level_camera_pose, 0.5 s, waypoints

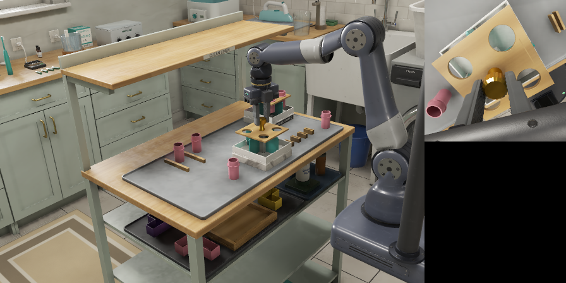R 135 608 1453, 1 100 0, 88 -1 48, 29. Base. Camera 761, -2 42 91, 100 5 0
R534652613501600500588499548029 B500500500

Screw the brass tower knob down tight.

R534652613500600500586500450021
